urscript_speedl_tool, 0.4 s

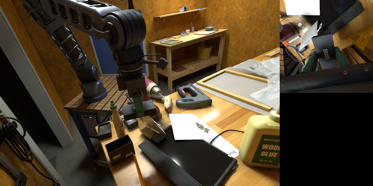R -41 253 356, 0 100 0, 20 0 -98, 49. Camera 1396, -7 49 87, 99 14 0

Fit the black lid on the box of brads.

speedl(in_tool([-0.172, -0.036, 0.164, 0.00, 0.00, -0.52]), a=5)
rq_move(148)
